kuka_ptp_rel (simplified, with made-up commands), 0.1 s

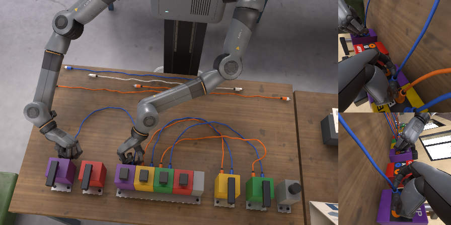R joints 33 58 -51 47 -22 51 29, 671 -392 41, 68 9 -73, 11 97 23, 0, tips 14 35 107, 25 56 109, 6 45 64, -14 43 56. L joints 56 3 -67 59 18 -45 -22, 670 -147 41, 68 28 -68, -14 96 24, 0, tips 13 -34 107, 25 -56 109, 6 -45 63, -14 -43 56. Torso joints 710. Base. Camera 992 -4 1234, -43 -2 -90, -10 99 2

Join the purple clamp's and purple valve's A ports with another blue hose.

R: PTP_REL {A1 -0.22, A2 0.21, A3 0.13, A4 0.27, A5 0.04, A6 -0.01, A7 -0.03}
L: PTP_REL {A1 -0.06, A2 -0.04, A3 -0.03, A4 0.16, A5 -0.17, A6 -0.15, A7 0.15}
